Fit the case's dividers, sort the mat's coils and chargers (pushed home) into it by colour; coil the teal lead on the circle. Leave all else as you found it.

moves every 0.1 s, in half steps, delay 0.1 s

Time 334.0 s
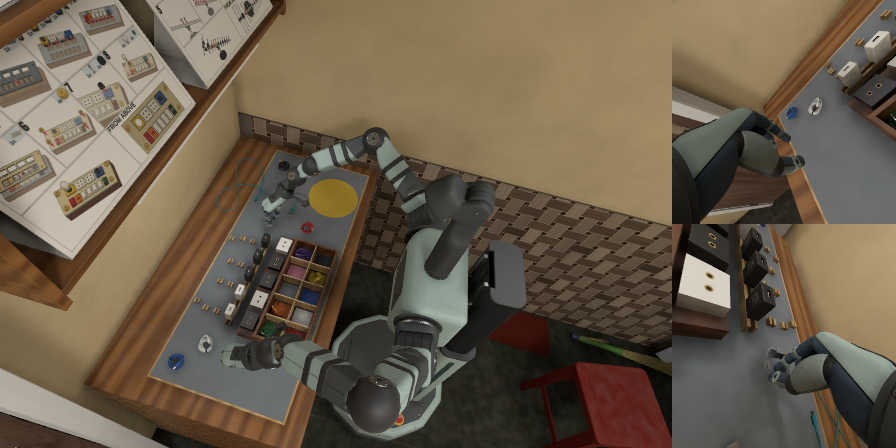C554 R473792466499600500412499453000t513533604i513547605m505538553r492535548e555711486 L465767328500600500598500479014t512479605i513442605m505463562r492466555e538680287

R520430450r499501499
R533456413
R541480388499498498500
R544494379e488480481
R545498376
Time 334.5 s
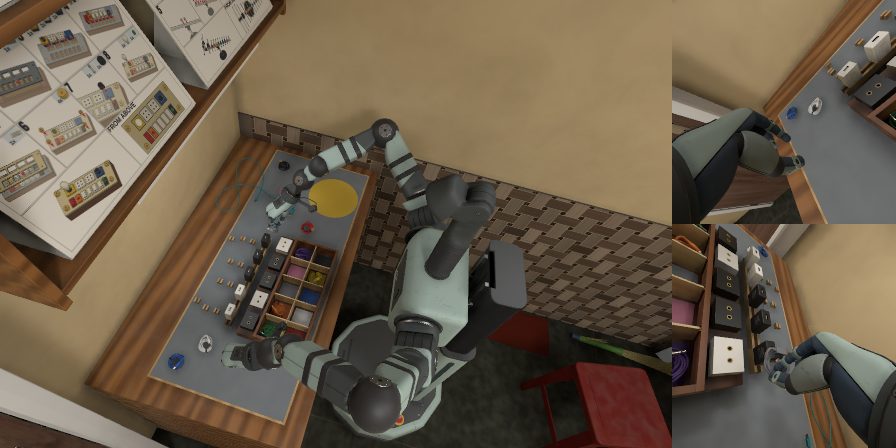C554 R480779445500600500412500452000t513533604i513547605m505537553r491536547e559699484 L465767327500600500598500479014t512479605i513442605m505463562r492466555e538680287

R545498376
R547498375498498501500
R546500378
R540500391
R536502407
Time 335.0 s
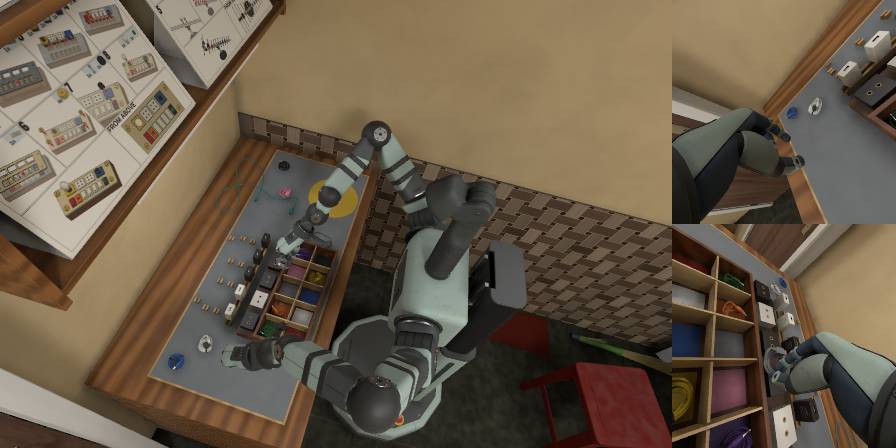C554 R492779412500600500413499452000t513533604i513547605m505537553r491536547e551692472 L465767327500600500598500479014t512479605i513442605m505463562r492466555e537680287

R527512434e468500454
R518522457
R511526479
R506522493
R504514499
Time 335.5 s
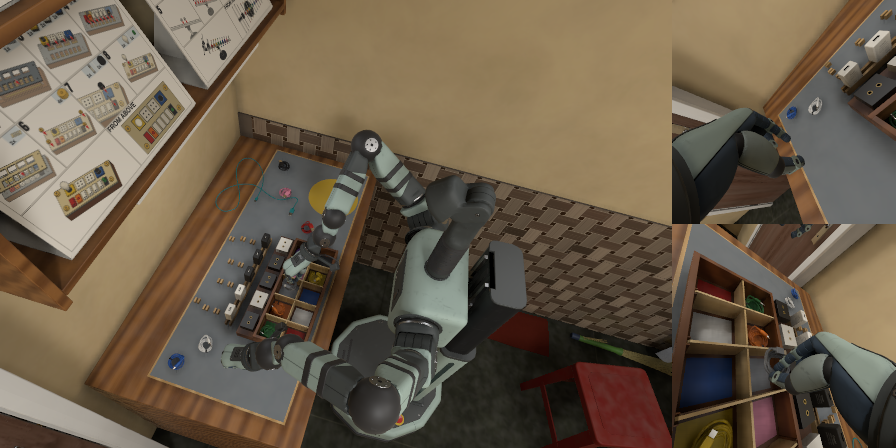C554 R497784398500600500412500452000t513533604i513547605m505537553r491536547e543692460 L465767327501600500598500479014t512479605i513442605m505463562r492466555e538681287

R503506501
hold
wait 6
R501500502
hold
hold
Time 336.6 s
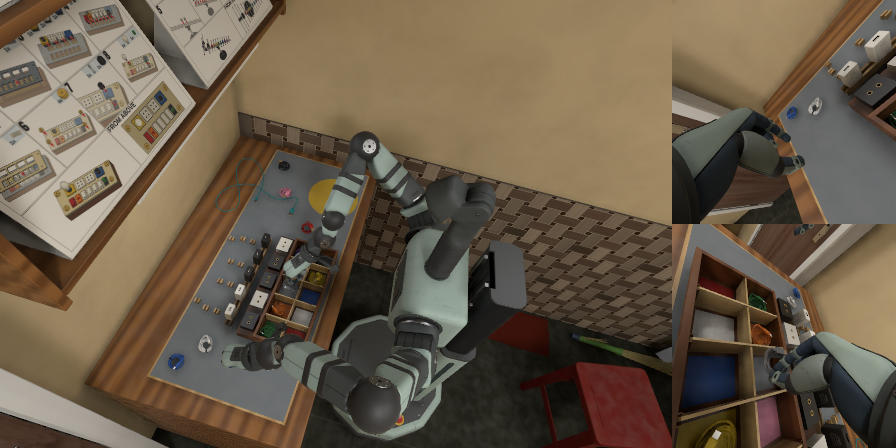C554 R497785398499600500413499452000t513533604i513547605m505537553r491536547e542693460 L465767327500600500598500479014t512479605i513442605m505463562r492466555e538681287

hold
R499512503t503510497r500501500
R495528504499500498500
R493534505
R494532500
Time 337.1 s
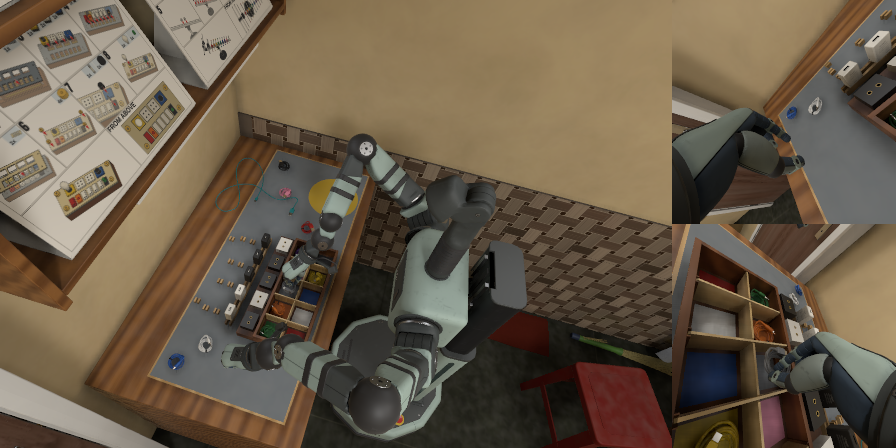C554 R496790399501600500413500452000t514533604i514547605m505537553r491537547e540695460 L465767327500600500598500479014t512479605i513442605m505463562r492466555e538681287

R494530496
R494528496t501511496
R497526499
R500524500501502502500
R502514499
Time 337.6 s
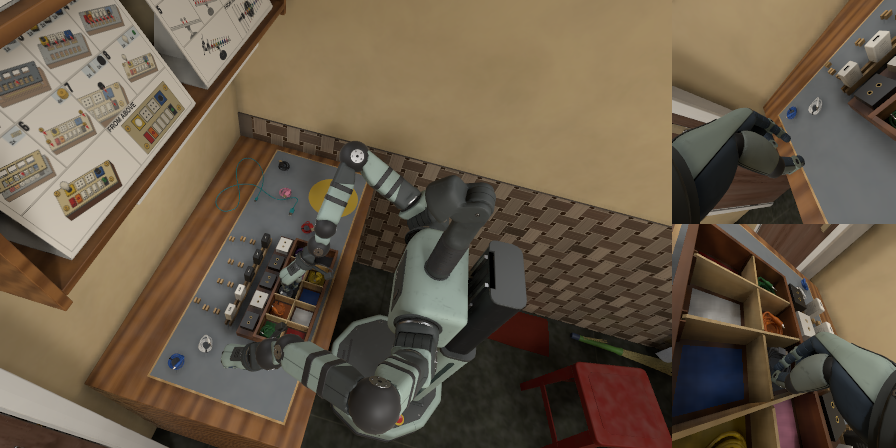C554 R494798398500600500412500452000t514533604i514547605m505537553r491537547e536701458 L465767327500600500598500479014t512479605i513442605m505463562r492466555e538681287

R503504501500500500500
hold
hold
R501500502500500500500
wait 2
R502500499
Rt500507498i501494498 L495502504500506500500t500501499i499499500
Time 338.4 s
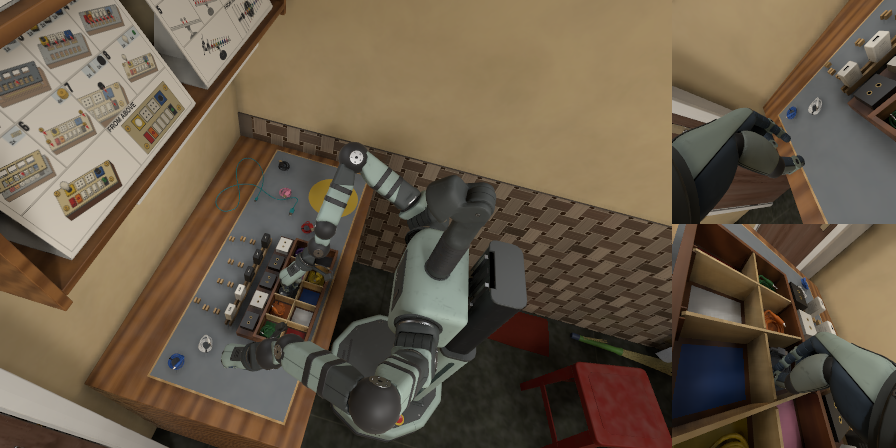C554 R494798398500600500412500452000t514532604i514547605m505537553r491537547e535702458 L465767327500600500598500479014t512479605i513442605m505463562r492466555e538681287

Rt500501500i500499500 L479512512500518500500
Rt500499500i500501500 L459524522500532500500t500501500i500499500
L441534531500544500500
Rt500499500i500501500 L432538536500554500500
Ri500501500 L429540539500556500500
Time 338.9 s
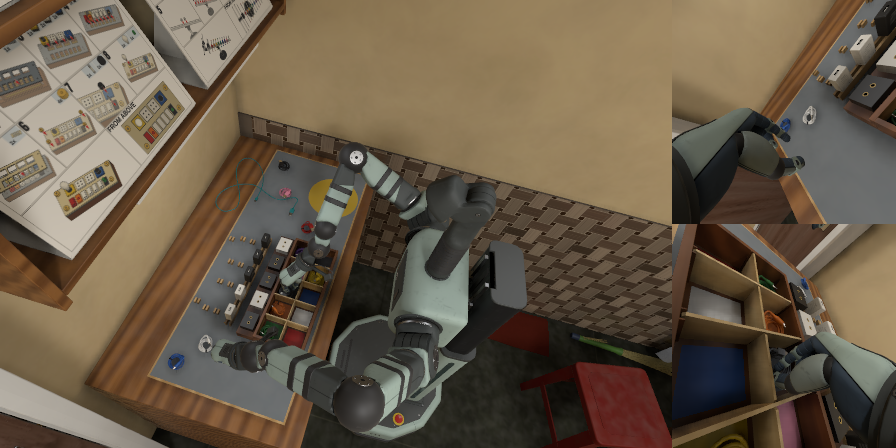C554 R494798398500600500412500452000t513530605i513548605m505537553r491537547e535702458 L456772331501600500591499458016t512480604i513441605m505463562r492466555e529686289

Rt500496500i499504500 L433538538501554502500
Rt500491499i499508500m500499504r500498503 L440534533503550501500
Rt500489499i499508500m500500504r501497505 L449528528503542501500
R503498501t500493500m500500503r501498505 L461522521501532502500
R503492501t500498500i500503500m500500505r500499505 L474516516500522500500
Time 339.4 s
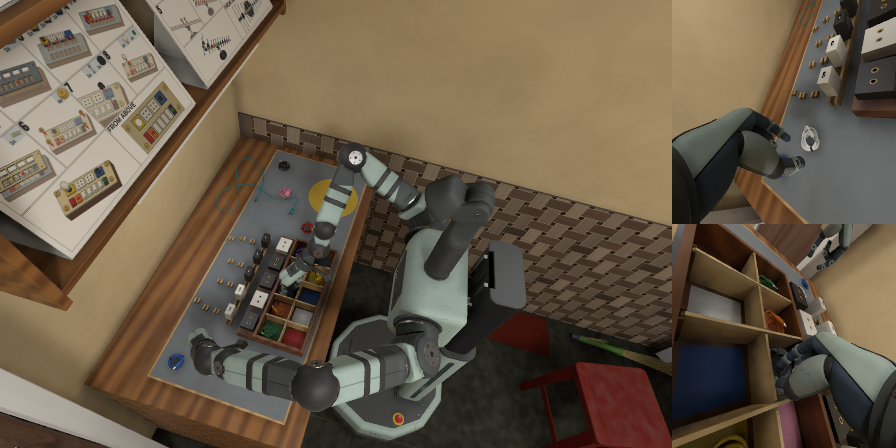C554 R494799398500600500412500452010t513523604i513554605m505537556r491535549e535702458 L438782340501600500560499420016t512480605i513441605m505463562r492466555e512701299

R503478501i500503500r500500504 L483510513500514500500
R503458501m500500504 L490506508501510502500
R501438504 L495502504501506502500
R502430523500506500500m500500502r500500501 L499500503
R504440562502518499500
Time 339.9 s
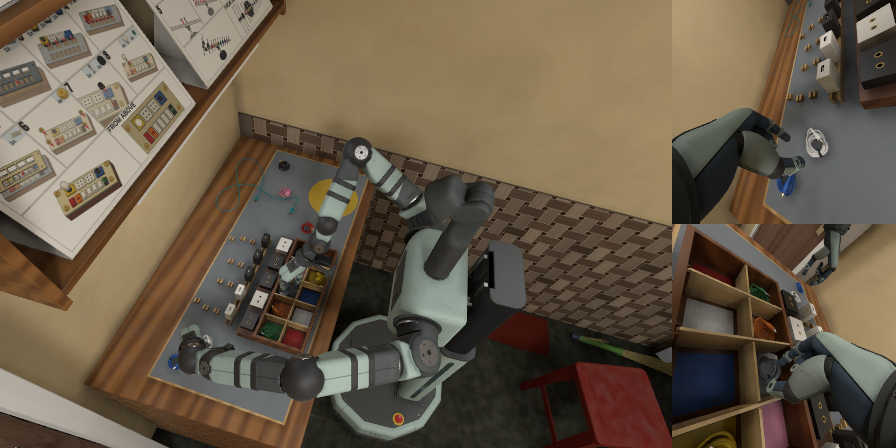C554 R494790398500600500412500452014t513521604i513558605m505537561r492534555e539696458 L432785343501600500548500412016t512480605i513441605m505463562r492466555e507709304

R503452597500528500500 L503498501500500500500
R504462618500532500500i500499500e565490570
R504468625500534500500
R504468625500536500500
R506466624502536499500
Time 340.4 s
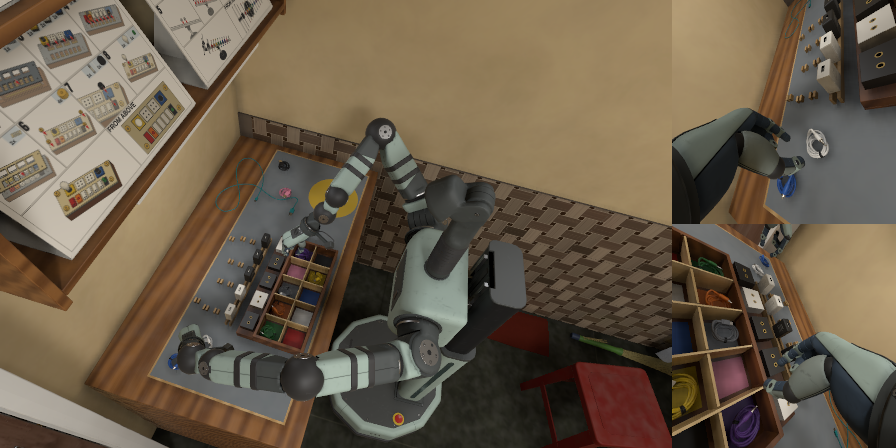C554 R494777424500600500403500475014t513521604i513558605m505537563r492534556e556690474 L432785343501600500548500412016t512480605i513441605m505463562r492466555e507709305

R505466622502536499500
R505468622500536500500
R504470618500534500500e553514533
R504472606502530499500e540514526
R504478580502522499500
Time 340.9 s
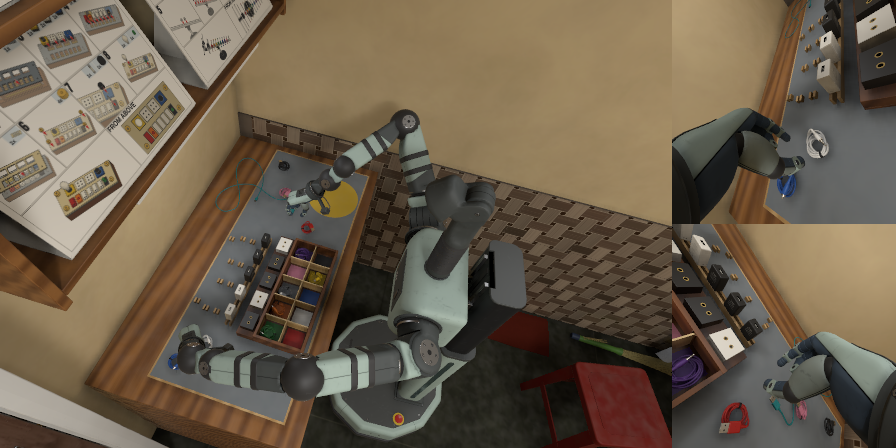C554 R495769457500600499400500509014t513521604i513558605m505537563r492534556e575691486 L432785343501600500548500412016t512480605i513441605m505463562r492466555e507709305

R502484551503514501500
R502492523
R501498504500502500500
hold
hold
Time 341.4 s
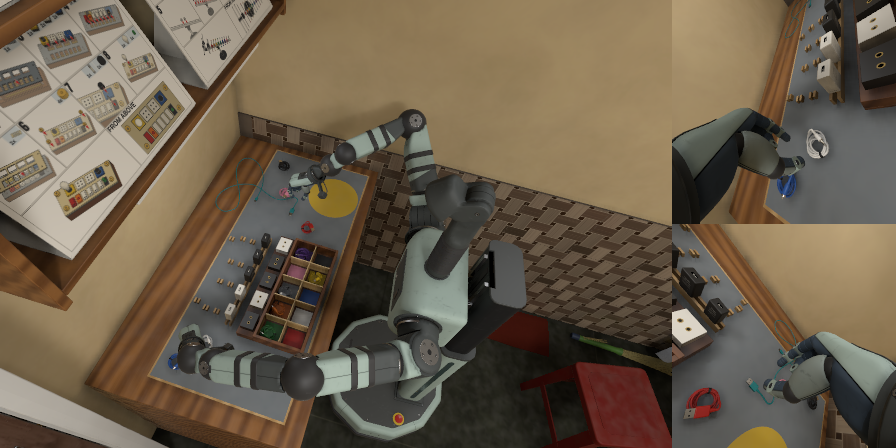C554 R495766470500600500402500521014t513521604i513558605m505537563r492534556e579692489 L432785343501600500548500412016t512480605i513441605m505463562r492466555e507709305

hold
R504498499
hold
R501498497
hold
hold
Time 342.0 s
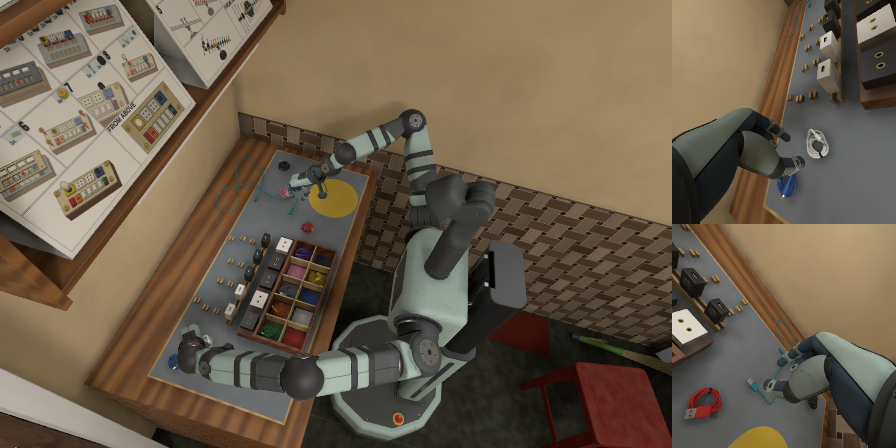C554 R495766469500600500402500521014t513521604i513558605m505537563r492534556e579692488 L432785343501600500548500412016t512480605i513441605m505463562r492466555e507709305

hold
L508522499
L514546497
L513554495
L511552494
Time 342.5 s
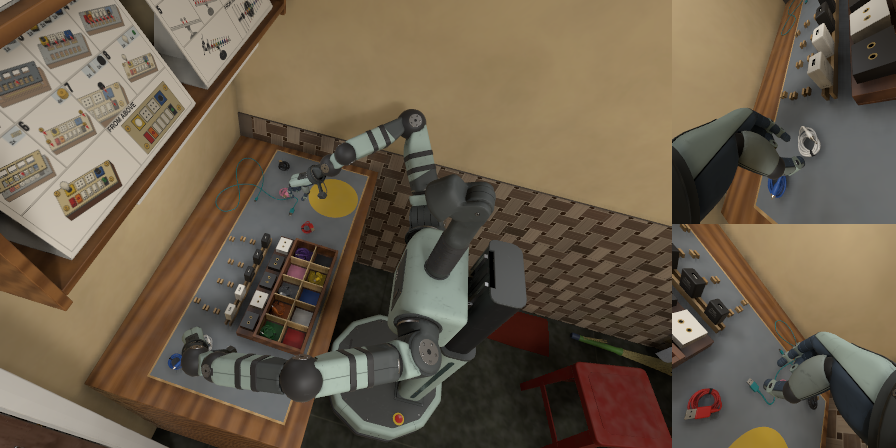C554 R495766469500600500402500521014t513521604i513558605m505537563r492534556e579692488 L434792343501600500548500412016t512480605i513441605m505463562r492466555e506711304

L507544497
L504536499
L502520499
hold
hold
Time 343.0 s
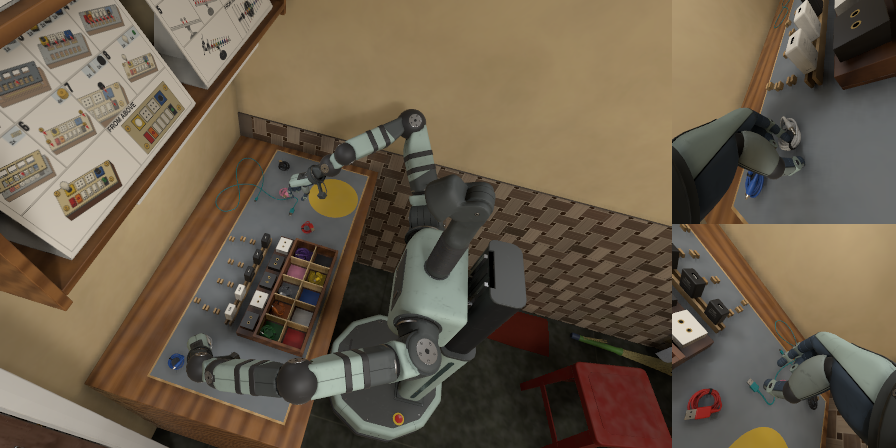C554 R495766469500600500402500521014t513521604i513558605m505537563r492534556e579692488 L435801342501600500548500412016t513481605i513441605m505463562r492466555e504717304

Lt500497500
Lt500494500i499504500
hold
Lt500494499i500504500
Lt500494499i500505500
Lt500495500
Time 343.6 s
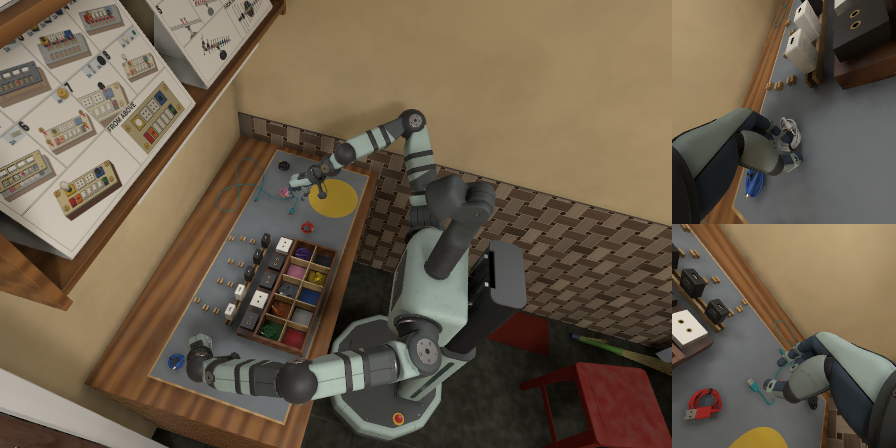C554 R495766469500600500402500521014t513521604i513558605m505537563r492534556e579692488 L435801342501600500548500412008t513475604i513445605m505463562r492466555e504717304

Li500505500
Lt500497500i501505500
Lt500495500i501505500
Lt500495500i500502500
Lt500498499i500503499
Lt501494497i501507497m500500499r500500499
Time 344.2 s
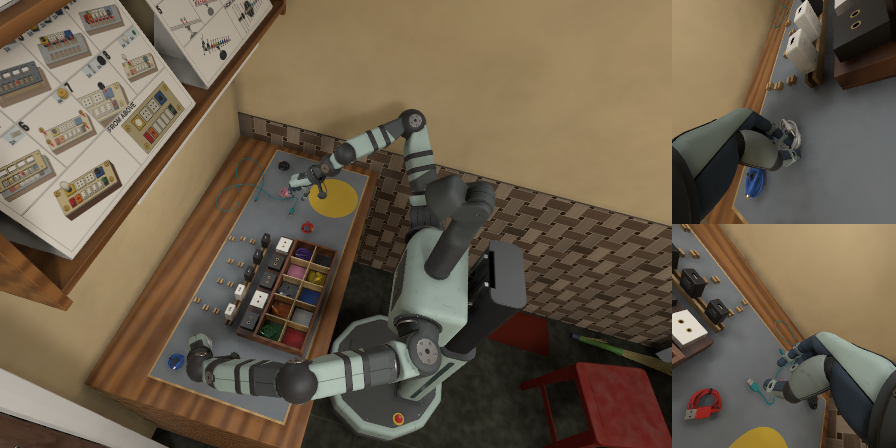C554 R495766469500600500402500521014t513521604i513558605m505537563r492534556e579692488 L435801342501600500548500412001t513470605i513450606m505463562r492466555e504717304

Lt501490496i502511496m500500497r500500497
Lt501489496i502511496
hold
Lm500500497r500500498
Lr500500498
Lr500500498
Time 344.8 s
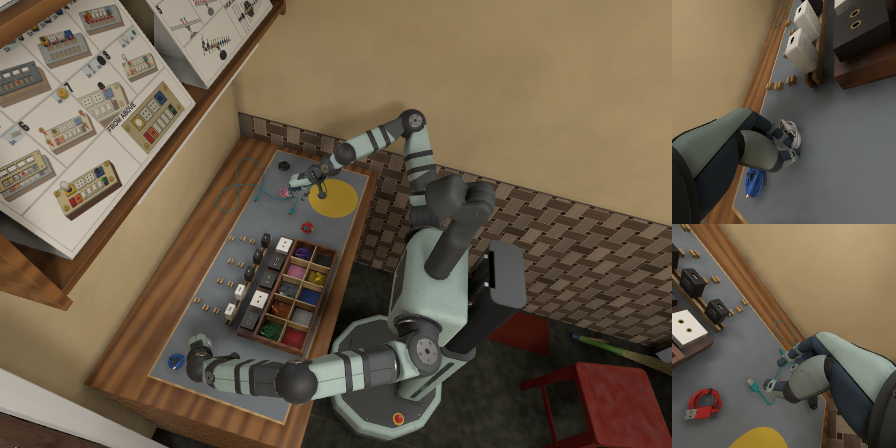C554 R495766469500600500402500521014t513521604i513558605m505537563r492534556e579692488 L435801342501600500548500412000t513469604i514452605m505463559r492466552e504717304

Lm500500498r500500498
hold
Lm500500498r500499498
hold
L503494501m500500498r500499498
L503474501
L504448500
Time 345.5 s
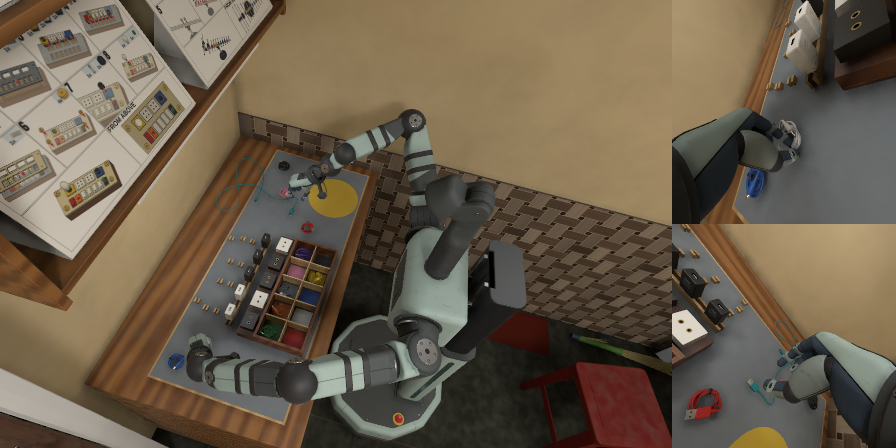C554 R495766469500600500402500521014t513521604i513558605m505537563r492534556e579692488 L435801343501600500548500412000t513469604i514452605m505463554r492465548e504717304

L519428504
L538424509
L572448522e536436476
L603478536e541442472
L618492541498502501500e540448476
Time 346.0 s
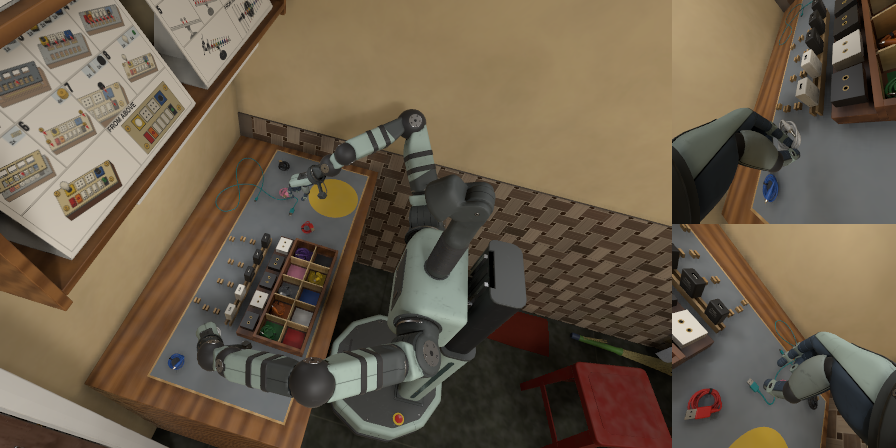C554 R495766469500600499402500521014t513521604i513558605m505537563r492534556e579692488 L446785347501600500548500413000t513469604i514452605m505463554r492465547e511702300

L623496541
L624500541
L623500541
L622500539
L617500539
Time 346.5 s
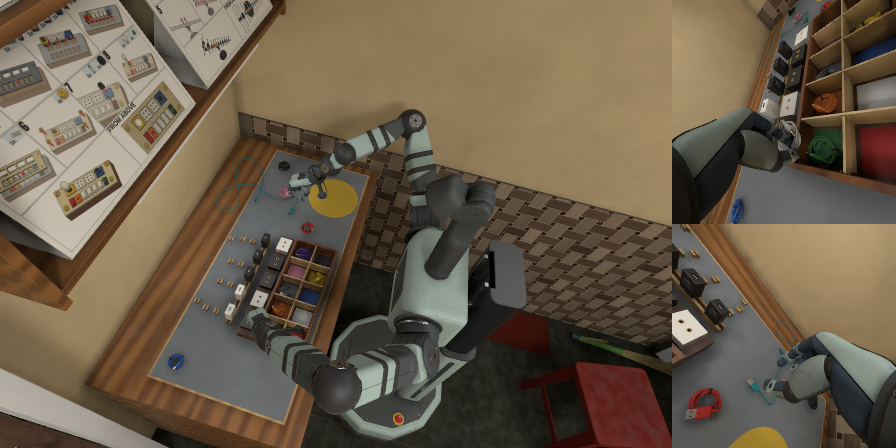C554 R495766469500600500402500521014t513521604i513558605m505537563r492534556e579692488 L479785358500600500548500412000t513469604i514452605m505463554r492465547e522689295

L604500533
L588498529500502500500
L568498521
L551500515
L534504511
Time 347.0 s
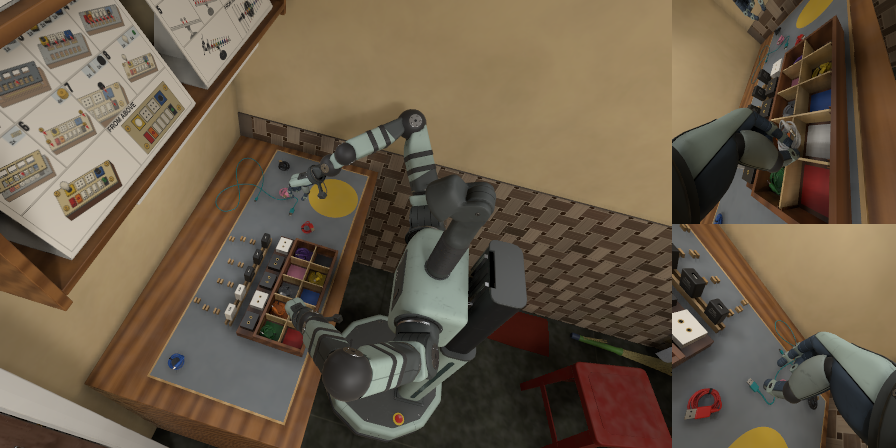C554 R495766469500600499402500521014t513521604i513558605m505537563r492534556e579692488 L503784367500600500547500412000t513469604i514452605m505463554r492465547e526683299

L520508507
L510508503
L504506499
hold
hold
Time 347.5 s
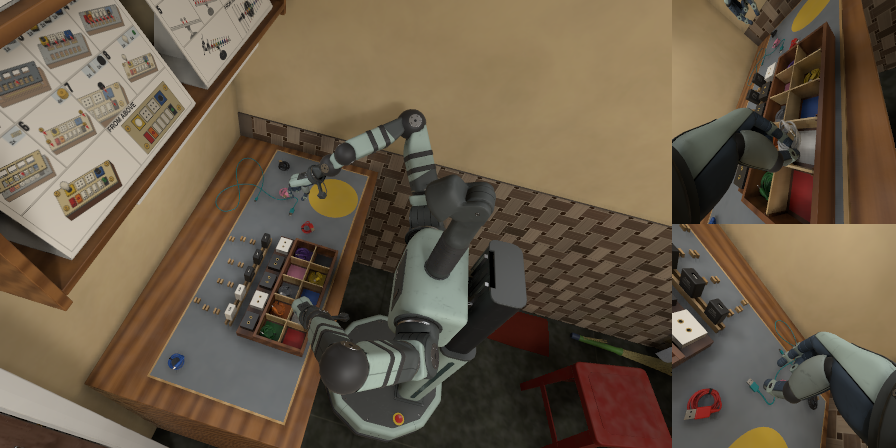C554 R495766469500600499402500521014t513521604i513558605m505537563r492534556e579692488 L506786368500600500547499412000t513469604i514452605m505463554r492465547e524683302

Lt502489497m500500499r500499499
hold
hold
hold
hold
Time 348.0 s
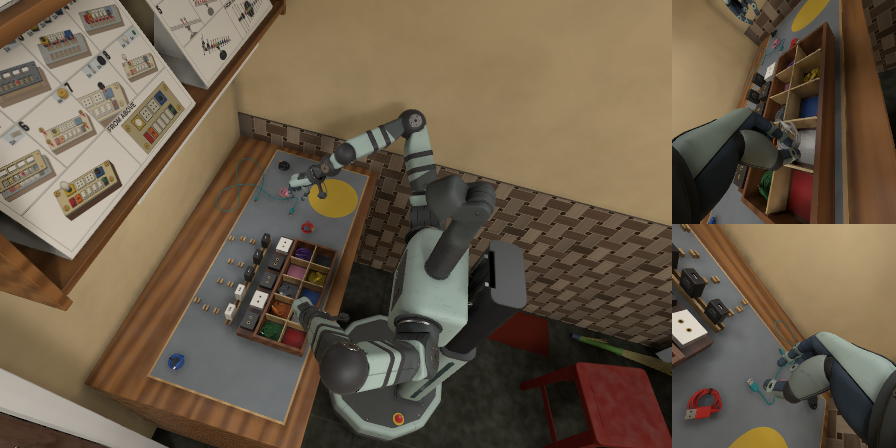C554 R495766469500600499402500521014t513521604i513558605m505537563r492534556e579692488 L506786368500600500547500412000t514469604i514452605m505463553r492464546e524683302

hold
L501514502
L500526504502498499500
L498530505
L498530505
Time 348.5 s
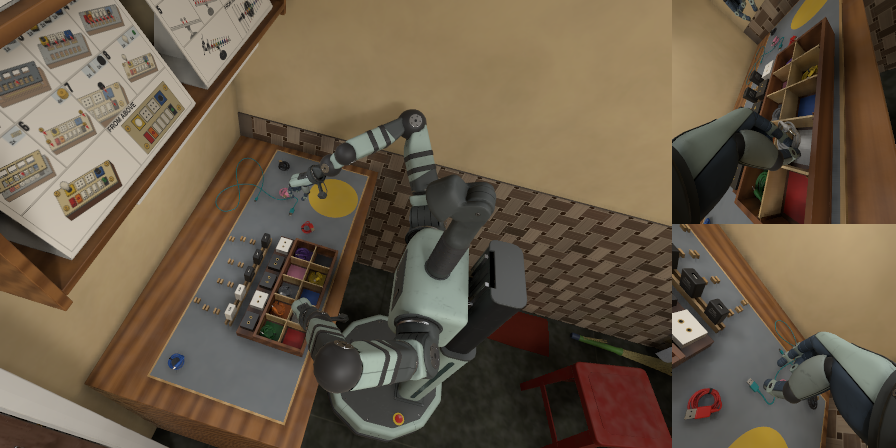C554 R495766469500600499402500521014t513521604i513558605m505537563r492534556e579692488 L506790369501600500548500412000t514469605i514452605m505463553r492464546e522685303

L498530507
L498528507e475528512
L500524504e479526506
L500522500e482522504
L502512499e489514504
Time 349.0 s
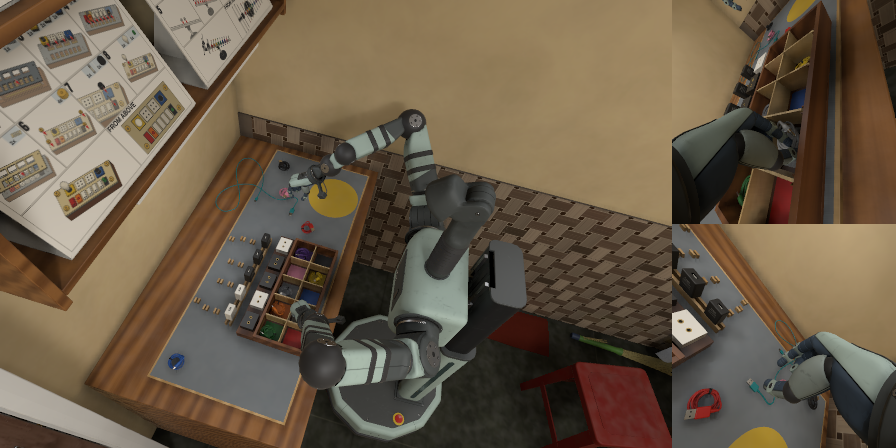C554 R495766469500600500402500521014t513521604i513558605m505537563r492534556e579692488 L505798371501600500548500412000t514469605i514452605m505463553r492464546e515692306

Le496506501
hold
hold
hold
hold
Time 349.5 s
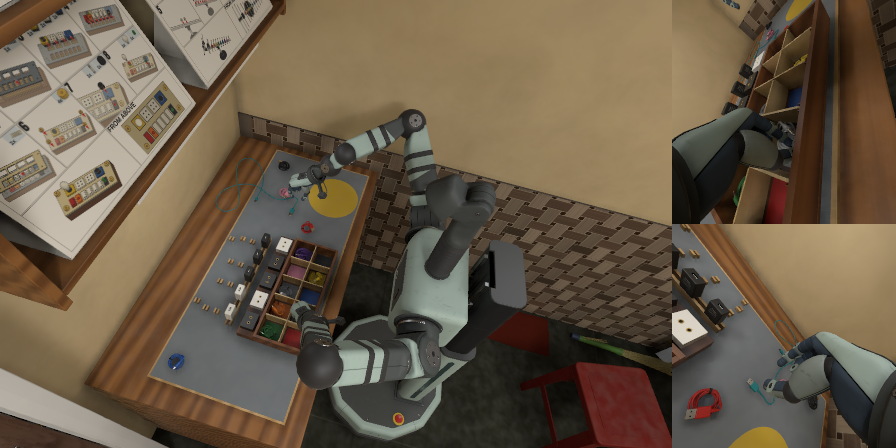C554 R495766469500600499402500521014t513521604i513558605m505537563r492534556e579692488 L505799371501600500548500412000t514469605i514452605m505463553r492464546e514693307

R497506525500510500500t500499500i500501500 Lt500495498i501505498
R491514555500520500500 Lt499500500i500501500
R484524587500532500500 Lt500501500i500499500
R478530611500540500500i500501500
R476534622502544499500 Lt500501500i500499500
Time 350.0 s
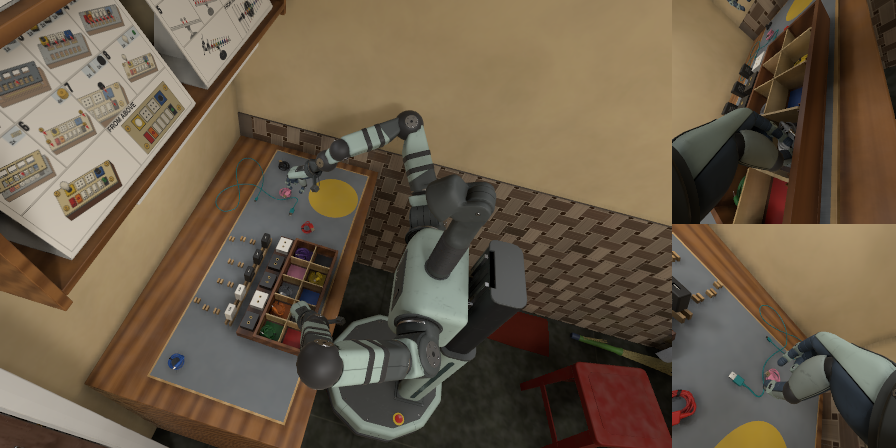C554 R492770484500600499408501538015t513520604i513559605m505537563r492534556e577694489 L505799371501600500548500412001t513470605i514450605m505463553r492464546e514693307

R476534624502546499500 L501500497i500499500
R476534624501548502500 Lt500505500i499495500m500500501
R476532622501548502500 Lt500508500i499492500m500502503r500501504
R479530608502542499500 Li499494500m500501506r500502506
R481526593502534499500 L502496499m500500504r500502506
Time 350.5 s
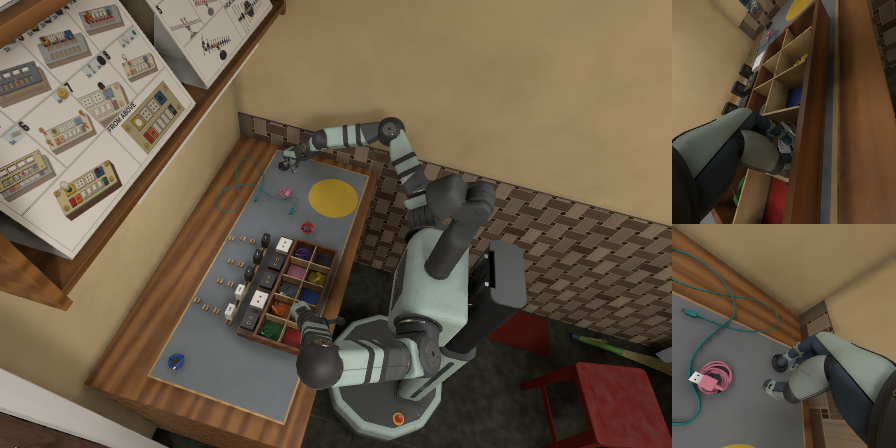C554 R485780518501600499433501574015t513520604i513559605m505537563r492534556e565701488 L505799371501600500548500412009t513476605i513444605m505464555r492465548e514693306

R486520571501528502500 L500480500t499502500m500500503r500501505
R490514553501522502500 L500460500m500500502
R494508536501514502500 L500440496500498500500r500500502
R498504522503508501500 L493428488500494500500m500500502
R500500513502506499500 L466434461500480500500m500500502r500500501
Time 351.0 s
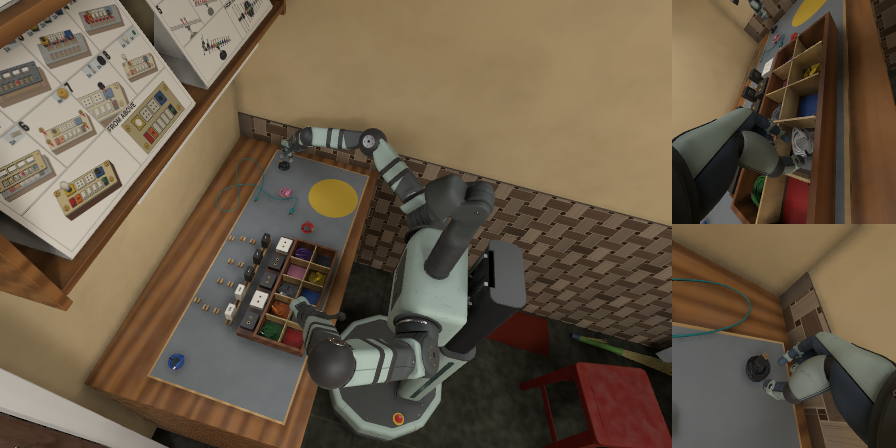C554 R481785535500600499450501587015t513520604i513559605m505537563r492534556e552710484 L504789370501600500549500413013t513479605i513442605m505464559r492466555e519687305

R500500504 L438446432500462500500
L421456415500452500500m500500502
R501498497 L416460408500450500500
L416462408500448500500m500499501
L419462409498448501500m500499501
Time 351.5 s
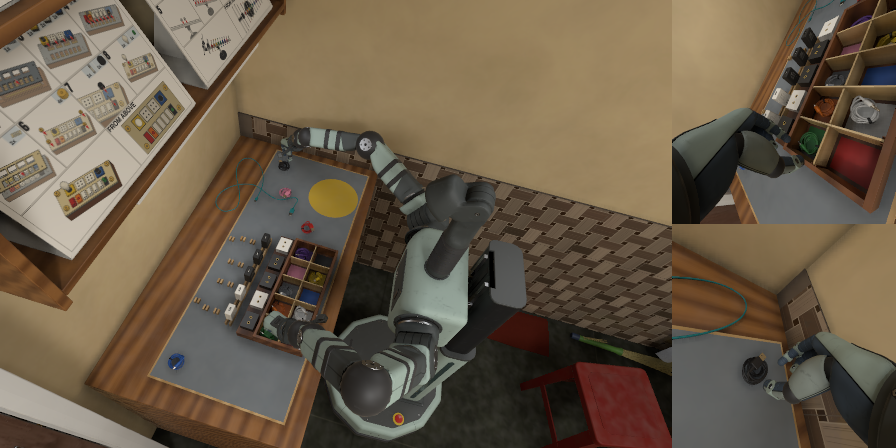C554 R481785536501600500452501588015t513520604i513559605m505537563r492534556e550712483 L486776350501600501579500438013t513479605i513442605m505464562r492466555e534679293

R502498499 L420464413498450501500e514496491
L424464418500452500500
L440472433500462500500
L459480454498474501500
L480490475498486501500
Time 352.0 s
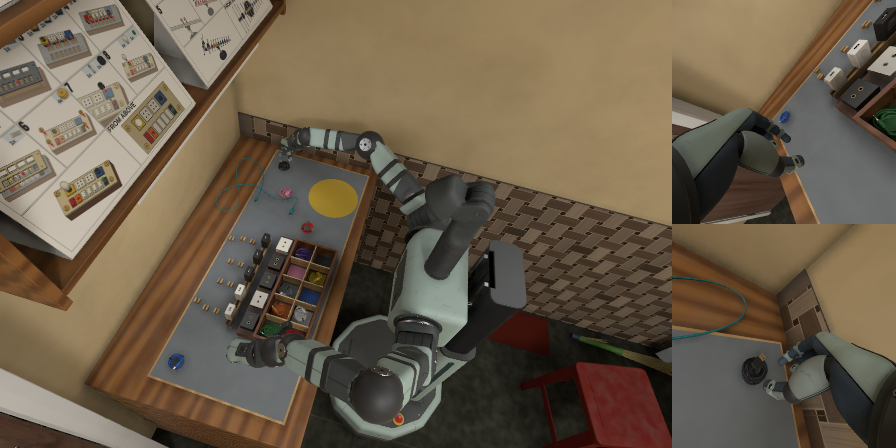C554 R481785536501600500452500588015t513520604i513559605m505537563r492534556e550712483 L466767329501600501597499476013t513479605i513442605m505464562r492466555e539678290

hold
hold
hold
R498504501501480502500
R493512505501460502500
R491516505500450500500
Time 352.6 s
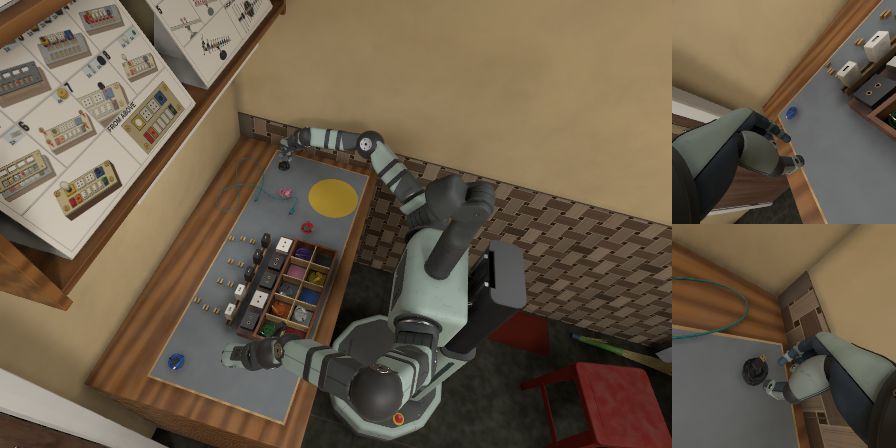C554 R480785536500600500446500584015t513520604i513559605m505537563r492534556e551712484 L465767327501600500598499479013t513479605i513442605m505464562r492466555e538677291

R491518505500446500500
R491518504501446502500
R489516504501446502500
R489518504500446500500
R491522504498448501500
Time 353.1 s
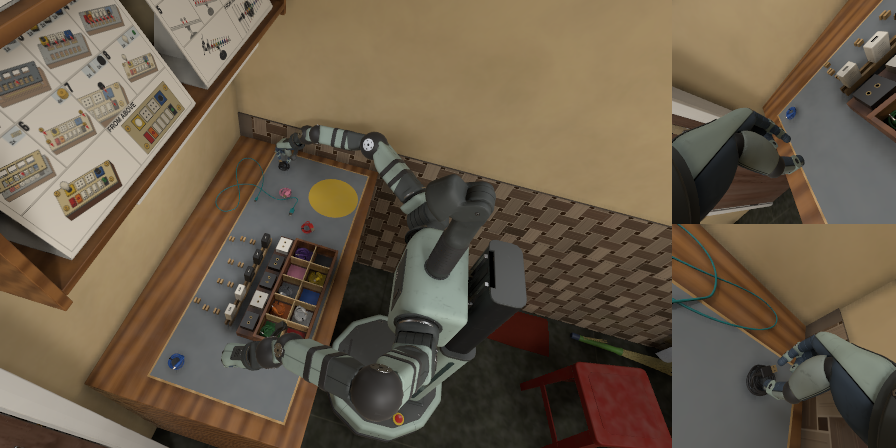C554 R477791538500600500412500548015t513520604i513559605m505537563r492534556e554718488 L465767328501600500598499479013t513479605i513442605m505464562r492466555e538677291

R494526502499462503500
R498528501501478502500
R501518497
R502504495500498500500
hold
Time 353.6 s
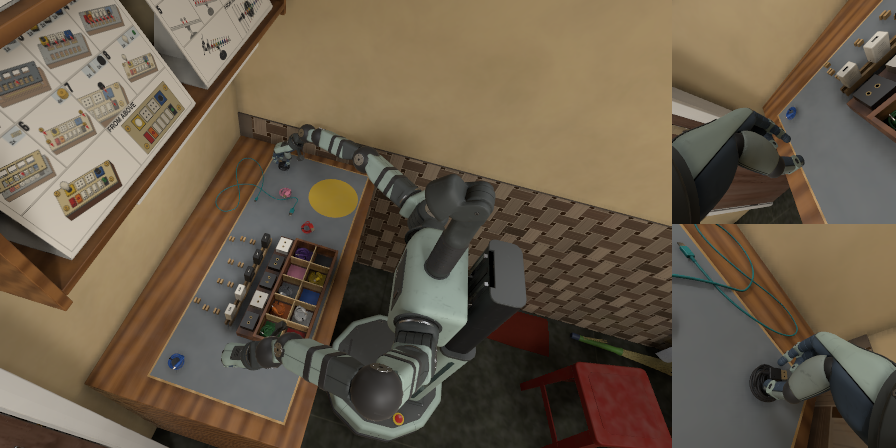C554 R475797539500600500402500520015t513520604i513559605m505537563r492534556e551733488 L465767328501600500598499479013t513479605i513442605m505464562r492466555e538677291

hold
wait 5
R503496497t500503500i500497500
Rt500504500i500496500
Ri500496500
Rt500504500i500496500
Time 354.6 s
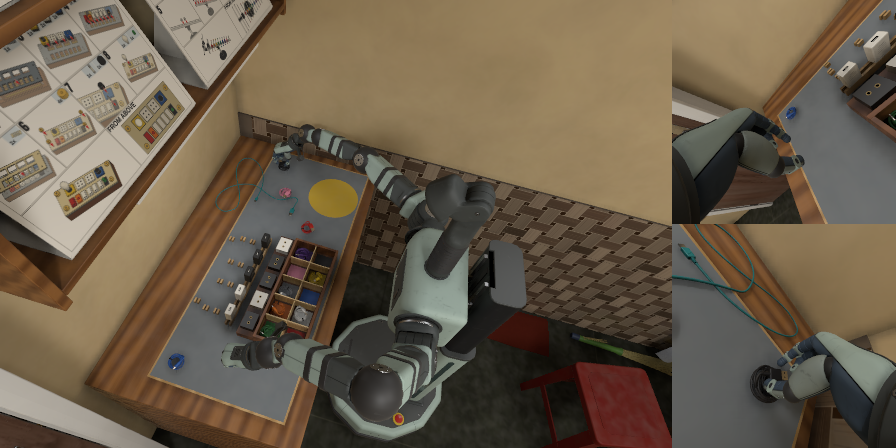C554 R475797539500600500402500520012t513522604i513557605m505537563r492534556e551733487 L465767328501600500598499479013t513479605i513442605m505464562r492466555e538677291

Rt499503500i500496500
Rt499499500i500495500
Rt500502499i500497499m500500499
Rt501507498i501494498m500500498r500500498
Rt501511497i501493497m500500497
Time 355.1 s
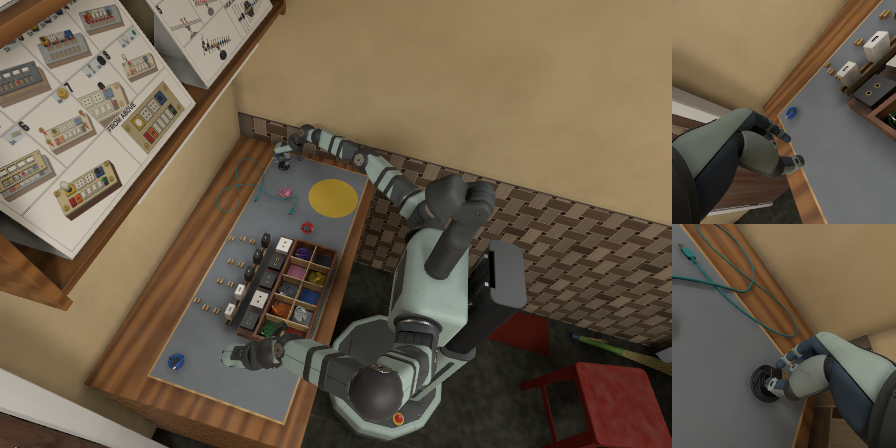C554 R475797539500600500402500520009t513523604i513553606m505537563r492534556e551733487 L465767328501600500598499479013t513479605i513442605m505464562r492466555e538677291

Rt501506499i501496499r500500497
Rt500506499m500500497
Rt500504499i500497499r500500498
Rt500504499i500496499m500500497r500500498
Rt500505499i500495499r500500498
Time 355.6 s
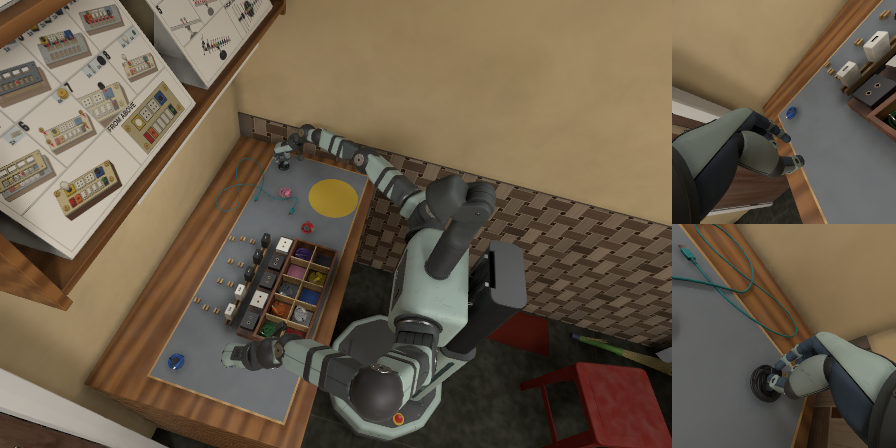C554 R475797539500600500402500520002t513529603i514550604m506537559r492534552e551733487 L465767327501600500598499479013t513479605i513442605m505464562r492466555e538677291

Rt501505499i501494498m500500497r500500498
Ri501493498r500500498
Rm500500498r500501498
Rm500500498
R505488496t501505498r500501498
R505464496m500501498
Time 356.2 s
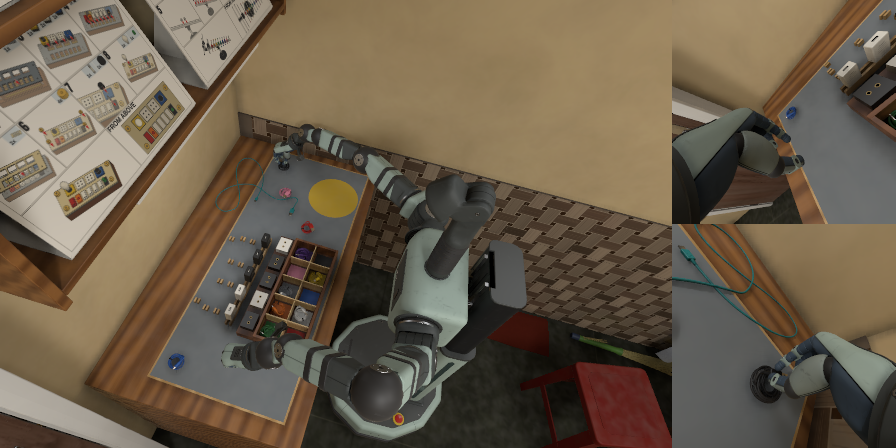C554 R475796539500600500402500519000t513530603i513548604m506537554r492535548e551733487 L465767327501600500598499479013t513479605i513442605m505464562r492466555e538677291

R507438489501502502500t500504499r500501499
R512424470500506500500t500503499i500497499
R522436451500512500500t499493503i499506503m499499510r500498508e547414512
R519468459t499497503i499503503
Rt500499502i500501502r500499507
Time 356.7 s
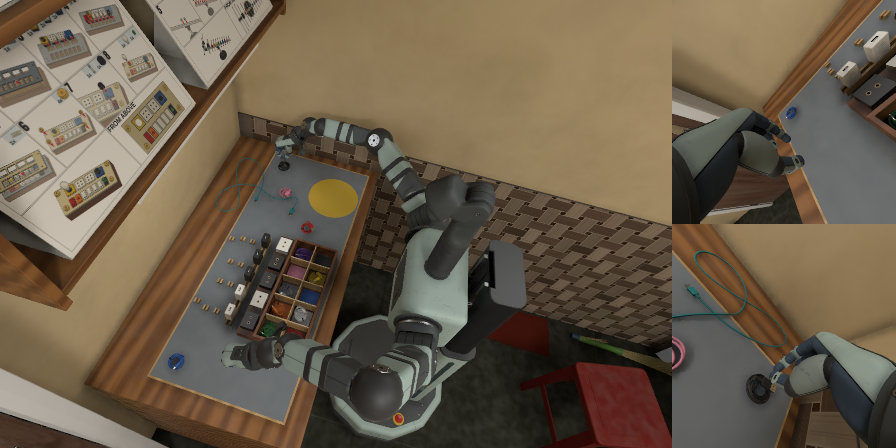C554 R478782532499600499403499525000t513531603i514547605m505536557r492534551e559714490 L465767327501600500598499479013t513479605i513442605m505464562r492466555e538677291

Rt500504500i501495500
R500500500500500500500t500503500i500496500
Rt500496500i499505499
Rt500491500i498512500
Rt500488500i499513499
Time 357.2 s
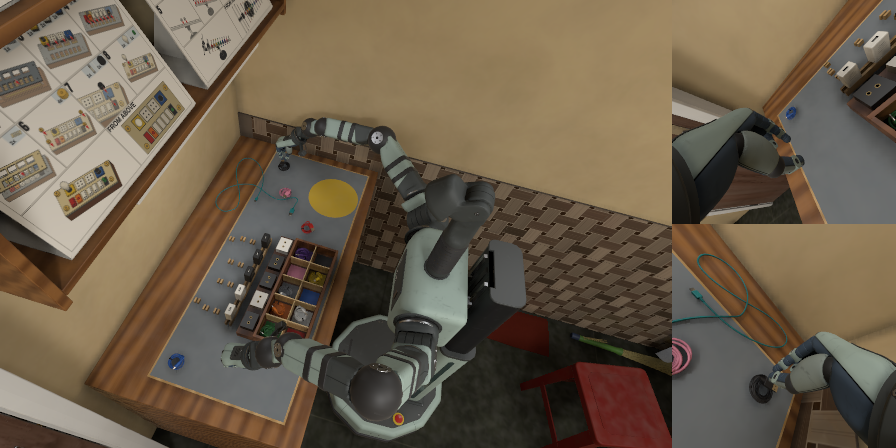C554 R478782532499600500403499525000t513531605i514546606m505537563r492534556e561712491 L465767328501600500598499479013t513479605i513442605m505464562r492466555e538677291

Rt500490500i499510500
Rt500494500
hold
hold
Ri500501500
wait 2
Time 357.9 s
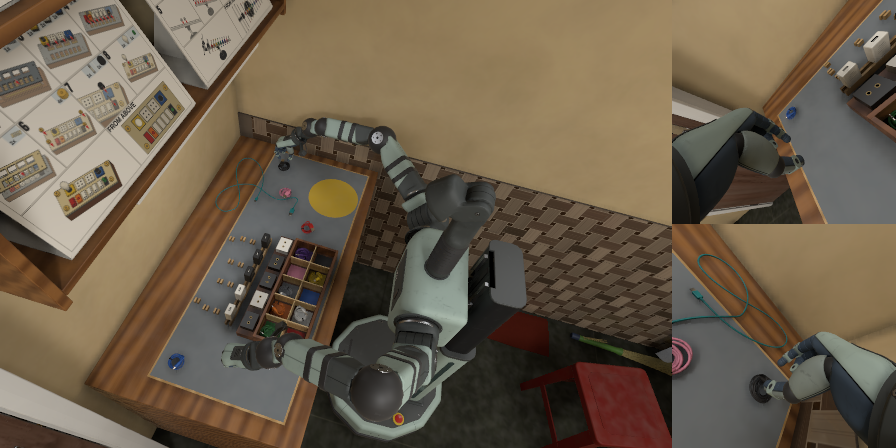C554 R478782531499600500403499525015t513520604i513559605m505537563r492534556e561712491 L465767328501600500598499479013t513479605i513442605m505464562r492466555e538677291

R500506504500498500500
R497516516500496500500
R496520523500496500500
R496522523500494500500
R497524520500494500500
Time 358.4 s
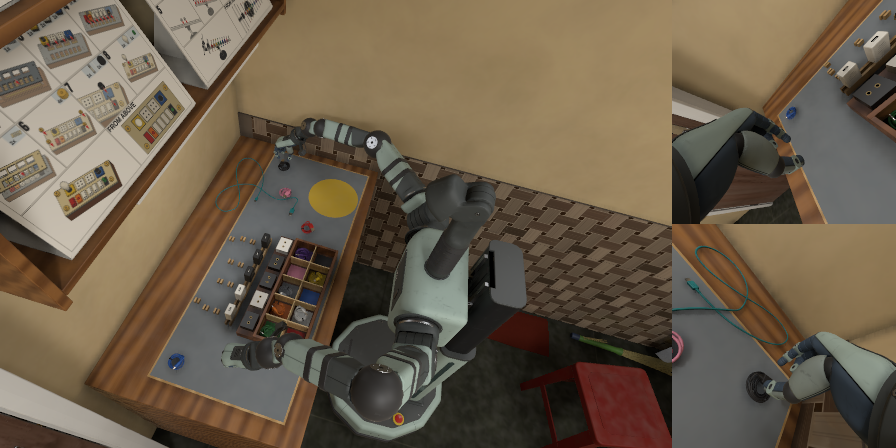C554 R477786535500600499403500523016t513520604i513559605m505537563r492534556e558717490 L465767328501600500598499479013t513479605i513442605m505464562r492466555e538677291

R497524520500496500500
R499524513
R501526504
R502526499
R503524497
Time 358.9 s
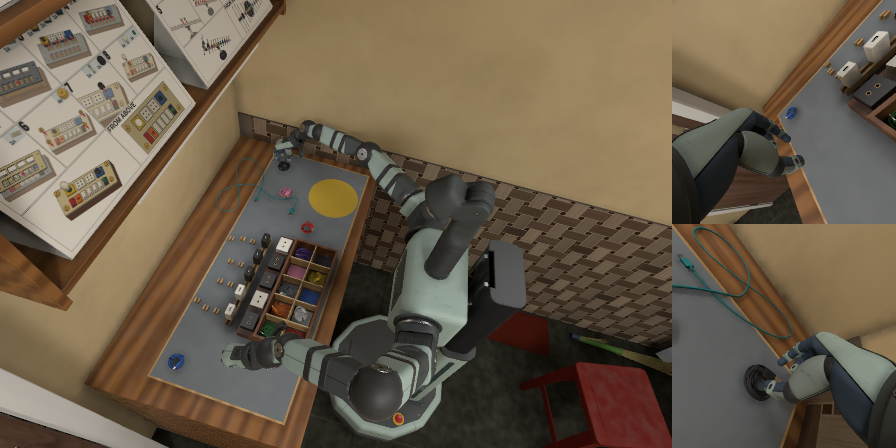C554 R476793540500600499402500520016t513520604i513559605m505537563r492534556e552728489 L465767328501600500598499479013t513479605i513442605m505464562r492466555e538677291

R503516497
R504506499
hold
hold
R503498497
R503502497
